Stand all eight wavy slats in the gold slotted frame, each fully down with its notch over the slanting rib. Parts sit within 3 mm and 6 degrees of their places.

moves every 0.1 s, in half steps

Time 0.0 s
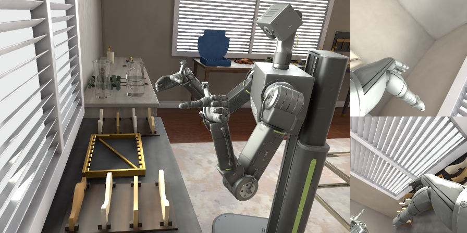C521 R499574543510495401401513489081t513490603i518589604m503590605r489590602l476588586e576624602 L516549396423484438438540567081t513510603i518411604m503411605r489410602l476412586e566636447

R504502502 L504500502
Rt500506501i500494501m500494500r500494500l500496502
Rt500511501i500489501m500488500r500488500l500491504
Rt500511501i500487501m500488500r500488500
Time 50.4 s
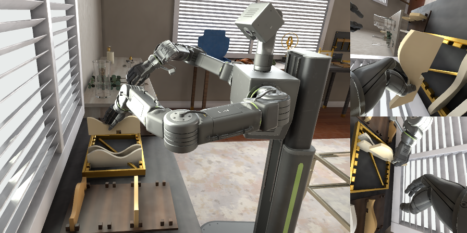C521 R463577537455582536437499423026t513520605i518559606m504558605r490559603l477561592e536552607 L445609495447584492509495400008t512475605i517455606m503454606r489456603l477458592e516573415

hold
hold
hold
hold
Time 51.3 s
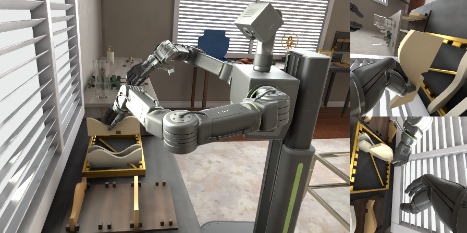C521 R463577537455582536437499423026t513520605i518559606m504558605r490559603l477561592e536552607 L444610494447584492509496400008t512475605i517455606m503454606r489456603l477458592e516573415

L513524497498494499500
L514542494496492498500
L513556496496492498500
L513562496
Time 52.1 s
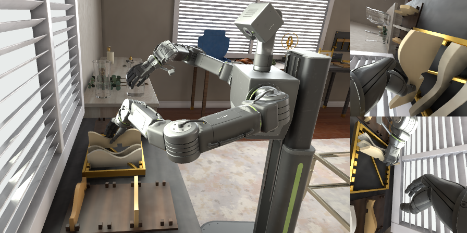C521 R463577537455582536437499423026t513520605i518559606m504558605r490559603l477561592e536552607 L446624493448585488514494401008t512475605i517455606m503454606r489456603l477458592e517580414

hold
hold
hold
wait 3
L508500506
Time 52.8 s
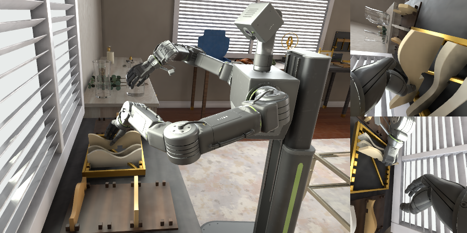C521 R463577537455582536437499423026t513520605i518559606m504558605r490559603l477561592e536552607 L446625493448585488514494401008t512475605i517455606m503454606r489456603l477458592e517581414

hold
hold
L507500504
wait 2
L508502502
L508508502
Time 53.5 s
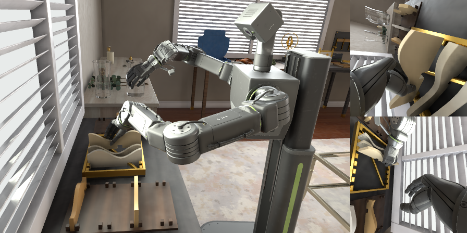C521 R463577537455582536437499423026t513520605i518559606m504558605r490559603l477561592e536552607 L446625493448585488514494401008t512475605i517455606m503454606r489456603l477458592e517581415

L506512501
L506516501
L505516503
L508518502
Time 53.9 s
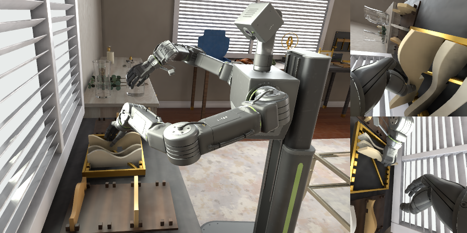C521 R463577537455582536437499423026t513520605i518559606m504558605r490559603l477561592e536552607 L446627493448585488514495401008t512475605i517455606m503454606r489456603l477458592e517582415

L508518502
L508516502t501485496m501500500
L505516503
L501514503
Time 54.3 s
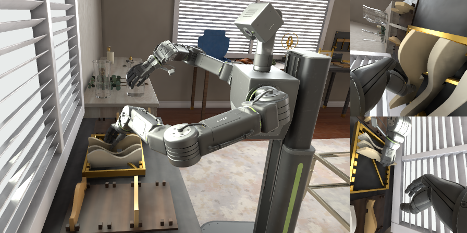C521 R463577537455582536437499423026t513520605i518559606m504558605r490559603l477561592e536552607 L445629493448585488514494401008t512475605i517455606m504454606r489456603l477458592e517583415

L501514503
L502514501t501484495i500512495m500504497
L505514503499500502500
L506516501
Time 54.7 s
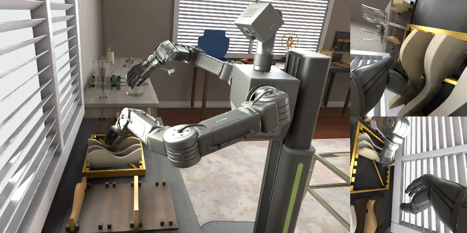C521 R463577537455582536437499423026t513520605i518559606m504558605r490559603l477561592e536552607 L445631493448585488514495401007t513475605i519455606m504455604r489457602l477458592e517584416

L508518502498500504500t499484495m500501499
L511518501497500505500
L513518502496500507500
L513518505496500507500
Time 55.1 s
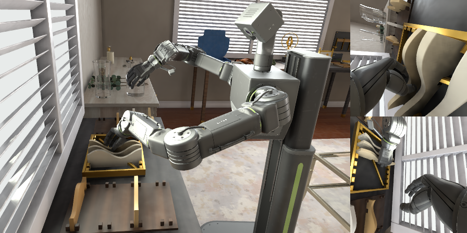C521 R463577537455582536437499423026t513520605i518559606m504558605r490559603l477561592e536552607 L445633493446583488514495401008t513475605i519455606m504455604r489457602l477458592e518586415

L513514505497502505500
L513508505m500501500r501504498
hold
hold
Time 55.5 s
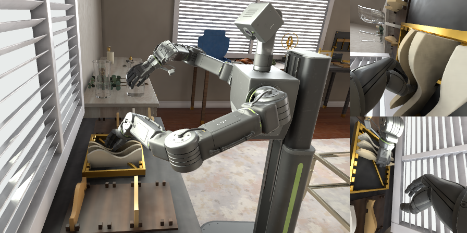C521 R463577537455582536437499423026t513520605i518559606m504558605r490559603l477561592e536552607 L445635493443581487514494401008t512475605i519455606m504455605r490457602l477458592e519587415

L510502503t500489497i498508497r500503499
L510498503t500497499i499502499m499500500r500501500
Lt500501500i500499500m500499500r500499500l500499500
Lt500501500i501499500m500498500r500498500l500498500
Lt500501500i501498500m501497500r500497500l500497500
Lt500502500i500498500m500497500r500497500l500497500
